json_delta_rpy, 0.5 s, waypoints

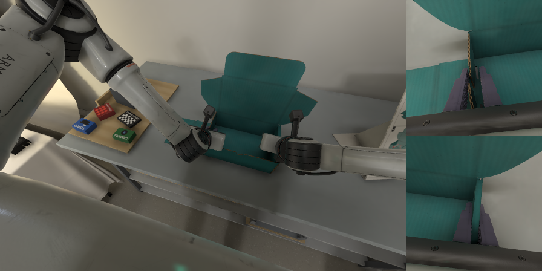R 539 -128 21, 69 -1 -73, -2 -100 -1, 9. L 521 105 21, 76 -1 -65, -1 -100 0, 22. Base. Head 17 52. Camera 140 22 487, 59 18 -79, 29 -96 0

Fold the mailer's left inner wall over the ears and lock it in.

{"right": {"position": {"x": 3.2, "y": -0.5, "z": -6.4}, "rotation": {"roll": -0.4, "pitch": -2.3, "yaw": -0.4}, "grip": 0.00}, "left": {"position": {"x": -1.3, "y": 0.7, "z": 7.7}, "rotation": {"roll": 0.1, "pitch": 2.3, "yaw": 0.0}}, "head": {"pan": -0.1, "tilt": 0.0}}
